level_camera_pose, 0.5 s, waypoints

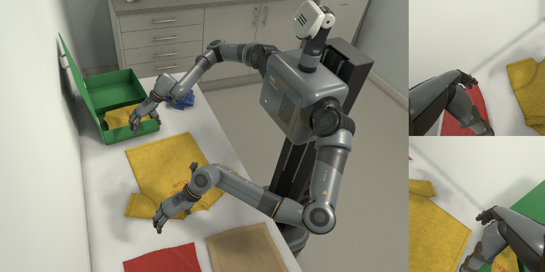R -209 954 1016, 0 100 0, -90 0 -44, 96, tips 17 -12 122, 29 105 124, 6 106 125, -18 106 121. L -61 964 572, 0 100 0, 92 0 38, 96, tips 17 12 122, 29 -105 124, 6 -106 125, -18 -106 121. Base. Camera 1106, 4 70 71, 100 -5 0
R448738504500600500410500456096t500500500i500500500m500500500r500500500 L485741393500600500592500538096t500500500i500500500m500500500r500500500 B500500500

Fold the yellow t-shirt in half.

R445743503500600500410500456088t500508502i500494501m500495500r500494500 L483744401500600500592500540088t500491502i500506501m500505500r500506500
